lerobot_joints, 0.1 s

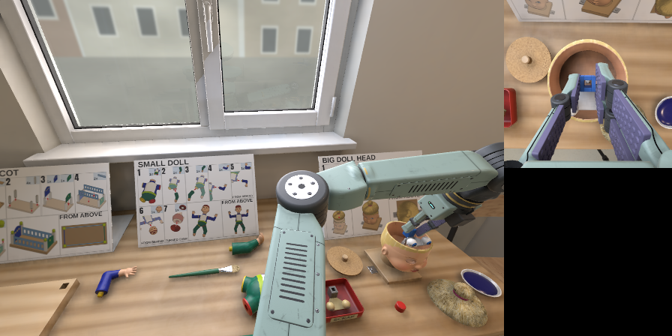R joints -14 105 81 85 97 104 -98, 780 -239 173, 32 17 -93, 47 -88 0, 17. Torso joints 566. Base. Head 20 28. Camera 242 31 574, 83 30 -47, 34 -94 0
{"j1.pos": -13.8, "j2.pos": 104.9, "j3.pos": 81.0, "j4.pos": 85.2, "j5.pos": 97.0, "j6.pos": 103.5, "j7.pos": -97.7, "grip.pos": 14, "t1.pos": 566.0, "forward.pos": 0.0, "left.pos": 0.0, "turn_left.pos": 0.0, "pan.pos": 20.1, "tilt.pos": 28.0}

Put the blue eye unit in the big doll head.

{"j1.pos": -14.0, "j2.pos": 104.5, "j3.pos": 81.4, "j4.pos": 85.7, "j5.pos": 97.3, "j6.pos": 103.1, "j7.pos": -98.1, "grip.pos": 0, "t1.pos": 566.0, "forward.pos": -0.1, "left.pos": -0.1, "turn_left.pos": 0.0, "pan.pos": 20.0, "tilt.pos": 28.0}
